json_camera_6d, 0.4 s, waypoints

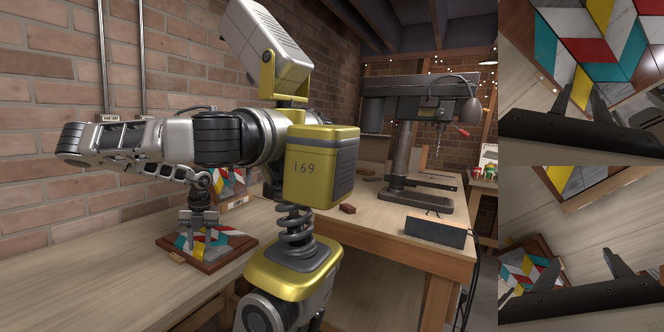R -38 75 1056, -5 98 20, 72 -10 69, 80. L -148 239 769, -4 98 20, 100 4 2, 37. Base. Camera 439, 4 -98 -20
{"right": {"position": [-0.038, 0.075, 1.056], "rotation": [-0.692, -0.173, 0.701, 0.720, -0.105, 0.686], "gripper": 0.080}, "left": {"position": [-0.148, 0.239, 0.769], "rotation": [-0.012, -0.204, 0.979, 0.999, 0.037, 0.020], "gripper": 0.037}, "base": [0.000, 0.000, 0.000]}

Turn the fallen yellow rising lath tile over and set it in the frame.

{"right": {"position": [-0.038, 0.075, 1.056], "rotation": [-0.692, -0.173, 0.700, 0.720, -0.105, 0.686], "gripper": 0.080}, "left": {"position": [-0.151, 0.217, 0.762], "rotation": [-0.025, -0.204, 0.979, 0.999, 0.035, 0.033], "gripper": 0.037}, "base": [0.000, 0.000, 0.000]}
